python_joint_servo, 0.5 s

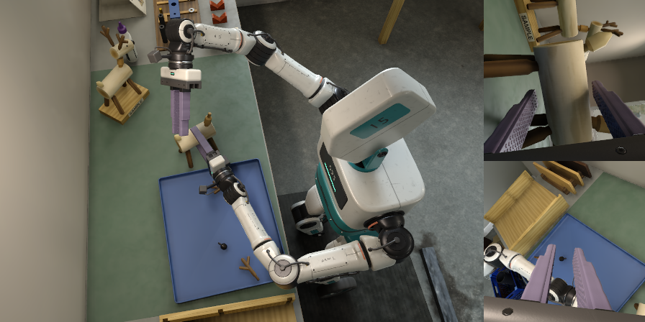R joints 122 36 -81 52 -49 94 7, 557 -164 395, 22 71 -67, 52 -67 -53, 25. L joints 77 2 -95 78 -62 -10 51, 519 -300 119, 32 -95 -1, 1 -1 100, 78. Torso joints 369. Base. Camera 510 427 1324, -9 -44 -89, -97 23 -1
right.servo_j([2.133, 0.624, -1.409, 0.903, -0.860, 1.632, 0.118])
right.gripper.move(0.025)
left.servo_j([1.346, 0.029, -1.664, 1.356, -1.077, -0.170, 0.891])
left.gripper.move(0.078)
torso.move(0.369)
base.move(0.000, 0.000, 0.000)

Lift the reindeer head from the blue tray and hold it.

right.servo_j([2.072, 0.768, -1.370, 1.283, -0.837, 1.485, 0.136])
right.gripper.move(0.054)
left.servo_j([1.526, 0.318, -1.792, 1.683, -0.936, -0.213, 0.865])
torso.move(0.368)
